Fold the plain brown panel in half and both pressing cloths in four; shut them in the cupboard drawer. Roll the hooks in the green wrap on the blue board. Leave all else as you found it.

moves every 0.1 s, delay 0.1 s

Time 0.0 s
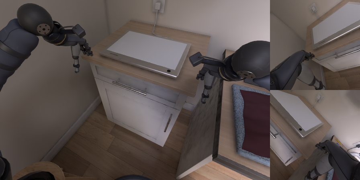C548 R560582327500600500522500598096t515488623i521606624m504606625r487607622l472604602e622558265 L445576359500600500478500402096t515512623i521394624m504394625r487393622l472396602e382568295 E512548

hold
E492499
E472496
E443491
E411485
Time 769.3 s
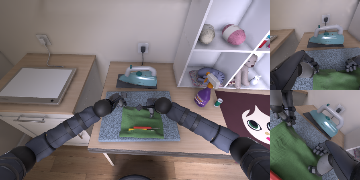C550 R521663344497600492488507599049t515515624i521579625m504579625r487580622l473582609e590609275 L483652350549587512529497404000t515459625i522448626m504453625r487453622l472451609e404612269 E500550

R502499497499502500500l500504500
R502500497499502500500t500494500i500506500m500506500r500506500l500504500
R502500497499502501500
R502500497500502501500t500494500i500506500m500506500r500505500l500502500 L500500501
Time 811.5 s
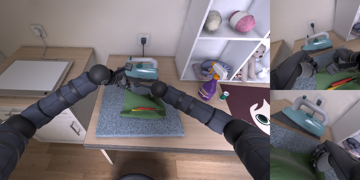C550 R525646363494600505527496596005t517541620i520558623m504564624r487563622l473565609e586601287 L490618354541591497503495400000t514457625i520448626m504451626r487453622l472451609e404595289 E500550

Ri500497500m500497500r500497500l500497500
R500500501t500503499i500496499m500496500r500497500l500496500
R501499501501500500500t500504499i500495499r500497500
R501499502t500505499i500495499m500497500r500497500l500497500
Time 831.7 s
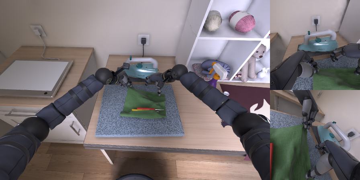C550 R526641370494600499435497576090t515495625i521598626m504602625r488600621l473598606e592595289 L492633371554584498510491401000t514457625i520448626m504451626r487453622l472451609e413600289 E500550

R507493492499515500500t500501500i500501499m500497500
R508494492499515500500t500500499i500501499m500495500r500497500l499501500
R508494492500515499500i500504498
R508495491500515499500t500501499i500505498m500496500r500496500l500498501
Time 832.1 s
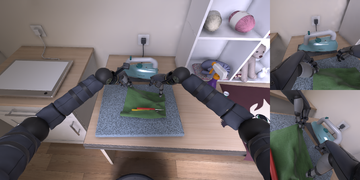C550 R529638367494600500453497588083t515498625i521595627m504598625r487599621l472598605e596596285 L492632371554584498510491401000t514457625i520448626m504451626r487453622l472451609e412600289 E500550

R507497490499515500500m500498500
R507502489498515500500t500503500i500503498m500497500r500497500l500498501
R506504489498515500500t500505501i500505499
R506504488498515500500t500503500i500506498m500497500r500497500l500497501
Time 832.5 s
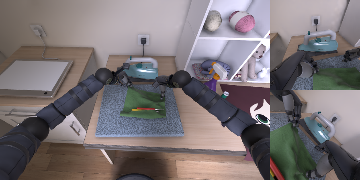C550 R533637362494600500477499597079t515500624i521595627m504594625r487594621l472596607e597599280 L492632371554584498510491401000t514457625i520448626m504451626r487453622l472451609e412600289 E500550

R506503488499514500500i500497498e501504494
R507504488499514499500t500502500m500497500r500497500l500498501
R507504489498514499500i500494499
R505504489498513500500t500504500i500506500
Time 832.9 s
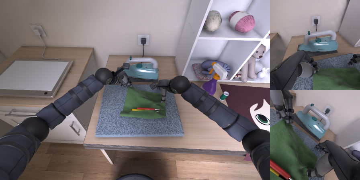C550 R535639358494600499496500600074t515502625i521592626m504591625r487592621l472593608e598601278 L492633371554584498510491401000t514457625i520448626m504451626r487453622l472451609e412600289 E500550

R503506493499508500500t500511500i500502501m500497500
R501508497t500501500i500499500m500499500
R500509500t500506500i500492500m500497500
R500509500t500494500i500500499m500501500
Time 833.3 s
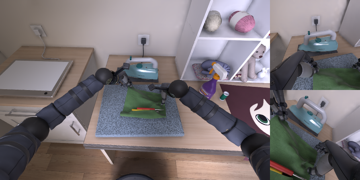C550 R537642354494600498509502600066t515510625i521594627m504589625r487591621l472592608e597603276 L492633371554584498510491401000t514457625i520448626m504451626r487453622l472451609e412600289 E500550

R500509500i500500499
R500508500t500497500i500503500m500501500
R500505500t500498500i500498500m500501500
hold
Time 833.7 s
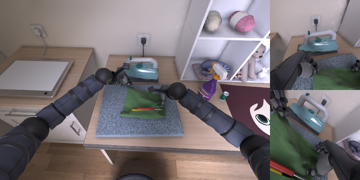C550 R537645355494600498508502600070t515505625i521592626m504589625r487591621l472592608e596604275 L492633371554584498510491401000t514457625i520448626m504451626r487453622l472451609e412600289 E500550

R500501499i500502500m500499500r500497500l500497501
R500501499500501500500t500507500i501500500m500498500r500496500l500496501
Rt500513500i500496501m500496500
R500501500500500500500t501519499i500492501m500494500
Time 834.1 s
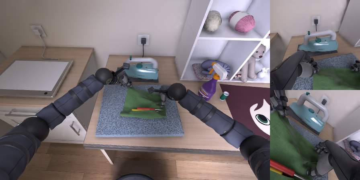C550 R537646354494600499509502600070t515506625i521592626m504589625r487588621l473589609e596605275 L492633371554584498510491401000t514457625i520448626m504451626r487453622l472451609e412600289 E500550

Rt500512499i500493500m500494500r500497500l500498500
Rt500505499i500495499m500493500r500494500l500494500
Ri500496499m500493500r500492500l500492500
Ri500496499m500492500r500491500l500492500
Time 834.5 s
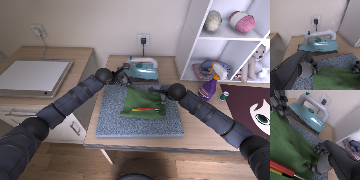C550 R537646354494600499509502600046t516522624i521583626m504584625r487584621l473585609e596605275 L492633371554584498510491401000t514457625i520448626m504451626r487453622l472451609e412600289 E500550

Rr500493500l500494500
Rt500499500m500495500r500495500l500496500
Ri500499500r500496500l500497500
R500500500m500497500l500498500
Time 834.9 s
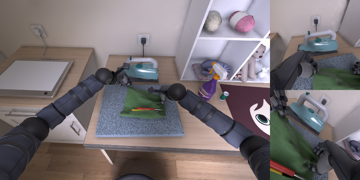C550 R537646354494600499509502600041t516522624i521580625m504576625r487575621l473576609e596605275 L492633371554584498510491401000t514457625i520448626m504451626r487453622l472451609e412600289 E500550

Rl500498500
Rr500499500
Rl500499500
R500500501t499497500i500501500m500501500r500502501l500502501
R500500502i500499500m500502500r500504500l500504500
R500500502t500489500i500506500m500511500r500513500l500510500
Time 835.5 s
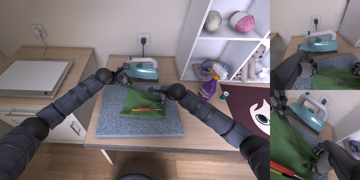C550 R537646355494600499509502600041t515520624i521579625m504574625r487572622l473574610e596605275 L492633371554584498510491401000t514457625i520448626m504451626r487453622l472451609e412600289 E500550

R500500503t500496500i500499500m500505500r500506500l500506499
R500500503t500493500i500504500m500508500r500507500l500506500
R500500503t500499500i500499500m500503500r500501500l500502500
R500500502499500500500i500501500m500503501
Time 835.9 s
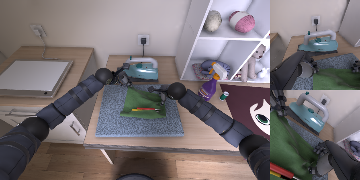C550 R537646356494600499509502600052t515513624i521581625m504581625r487582622l473583609e596605276 L492633371554584498510491401000t514457625i520448626m504451626r487453622l472451609e412600289 E500550

R500500502t500502500i500497500m500500501r500497500l500499500
R500500503t500507500r500494500l500495500
R500500503t501515499i500493500m500498500
R501500503t501521497i500490499m500495499r500496500l500496500
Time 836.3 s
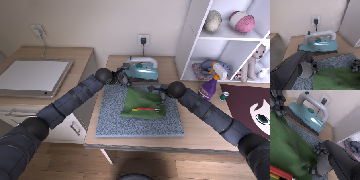C550 R537646357495600498509503600051t515514624i521580625m504581625r487580622l473582610e595604276 L492633371554584498510492401000t514457625i520448626m504451626r487453622l472451609e412600289 E500550

R501500503t501519496i500490498m500494499r500496500l500496500
R500500503i500492498m500493499r500494500l500494500
R500500503t500503500i500496500m500495500r500494500l500493500
R500500502499500500500t500497502i500499501r500495500l500494500
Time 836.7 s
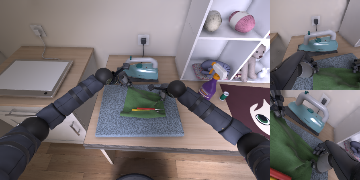C550 R537646358494600498509503600020t516536621i521568624m504575624r487574622l473576610e595604277 L492633371554584498510491401000t514457625i520448626m504451626r487453622l472451609e412600289 E500550

R500500502t499494502i500501501r500496500
Rt499495502m500498501r500496500l500496500
Rt499488502i500504501m500500501r500503500l500504500
Rt499489502i500505501m500502501r500506500l500506500
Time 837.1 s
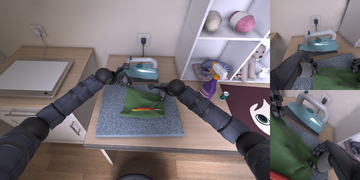C550 R537646359494600497509504600023t516532623i521568625m504571625r487568622l473570610e594604278 L492633371554584498510491401000t514457625i520448626m504451626r487453622l472451609e412600289 E500550

R500500500
Rt500496500m500503500
Ri500501500
hold
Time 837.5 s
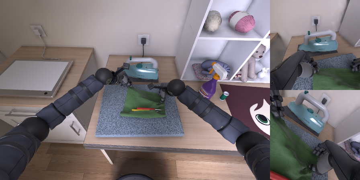C550 R537646359494600497509504600036t515521624i521573626m504573625r487574622l473576610e594604278 L492633371554584498510491401000t514457625i520448626m504451626r487453622l472451609e412600289 E500550

hold
R500497500t500499501i500501500m499502501r500501500l500501500
R499493500t500498501i500502500m499504501r500502500l500502500
R499491500t500498500m500502500
R498491500t500498500i500503500m500501500r500503500l500503500
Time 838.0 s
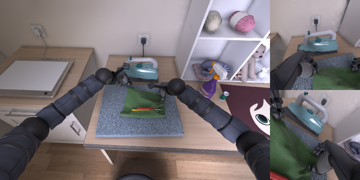C550 R537644359494600497509504600041t515519625i521574626m503576626r487575622l473577610e594604278 L492633371554584498510491401000t514457625i520448626m504451626r487453622l472451609e412600289 E500550

R494490503498499502500i500502500
R489488506497498505500t500497500i500502500m500502500r500503500l500503500
R488487508496498506500
R487488507496498506500t501497500i500503500m500502500r500502500l500502499
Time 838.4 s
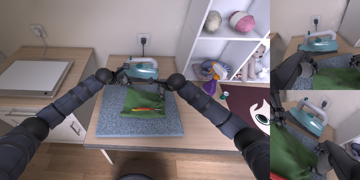C550 R534640360490599494507507600045t514517625i521577626m504578626r487578622l473580610e593603281 L492633371554584498510491401000t514457625i520448626m504451626r487453622l472451609e412600289 E500550

R487487507496499506500i500502500
R488488506496499505500r500501500
R492492505497499503500
hold
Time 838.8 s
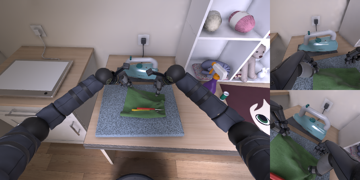C550 R528634363483598487504513599049t515515625i521579626m504579626r487579622l473582609e589601285 L492633371554584498510491401000t514457625i520448626m504451626r487453622l472451609e412600289 E500550

hold
hold
Rt500499500i500502500m500501500
Rt500494500i501508501m501505500r500494498l500499501
Rt500484501i502517501m501513501r501477488l502484498
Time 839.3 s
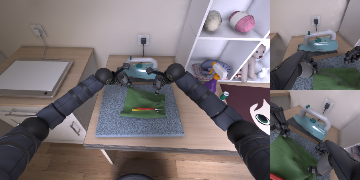C550 R528634363482598487504514599051t515514625i521580626m504579626r487579622l473582609e588600286 L492633371554584498510491401000t514457625i520448626m504451626r487453622l472451609e412600289 E500550

Rt500478499i502519500m502521500r502465469l505466485
Rt500480498i502517498m502521500r502469455l506461464
Ri501510498m502514499r501485460l502477458
Rr501497477l501492472
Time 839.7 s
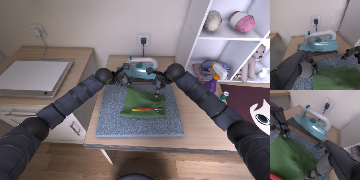C550 R528634363482598487504514599096t515490624i524603625m506603626r490541581l478541583e588600286 L492633371554584498510491401000t514457625i520448626m504451626r487453622l472451609e412600289 E500550

Rm500502499l501499488
Rl501500497
Rr500500499l501500498
Rl501500498
Rl500500498
Rl500500498
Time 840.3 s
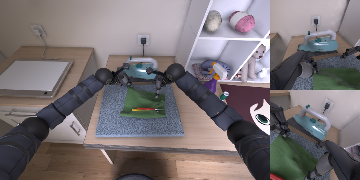C550 R528634363482598487504514599096t515487623i524606624m506606625r490540566l479538562e588600286 L492633371554584498510491401000t514457625i520448626m504451626r487453622l472451609e412600289 E500550

R499500500t500501500i500496501m500499500l500501498 Lt502483493
R496500502499500501500t500505502i500494502m500497501r500500499 L500499499t502484494i500512496
R493500504498500502500t500503501i500495501m500498500r500500499 L500498499i500511496m500505497
R491500505498500503500t500507501i500496500m500495500r500501500 L500498499t502485494
R491501505498501503500i500496500m500491500r500500501e494497506 L500498499
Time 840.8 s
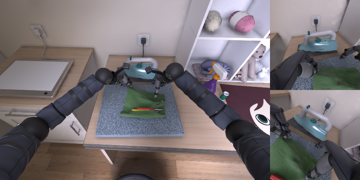C550 R526634364481597485503515599096t515491624i524601626m506604626r490540566l479539560e587600287 L492632371554584498510491401000t515458625i522449626m504451626r487453622l472451609e412600289 E500550

R491500505498501502500t500505500i500496500m500495500 L500498499500501499500
R492500505498500502500t500504500i500495500m500495500 L499498499i498510496
R491500504498500503500t500505500m500495500 L499498499
R491500504498501503500t500505500i500496500 L500498498
